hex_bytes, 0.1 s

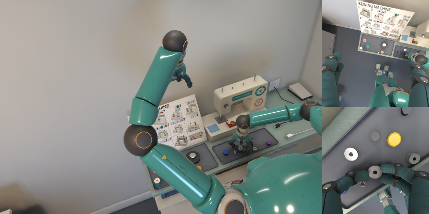R 275 1113 824, 2 100 5, 95 0 -32, 19, tips 0 -20 130, 12 16 131, -12 16 131. L -44 534 689, -14 96 24, 90 2 44, 126, tips 0 75 145, 12 -74 147, -12 -74 147. Base. Camera 1136, -11 65 75, 99 17 0

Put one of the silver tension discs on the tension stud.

8507C679F8AC88A96AF8D800800800800800800800800800800800800800800800000800800800800800800800800800800800800
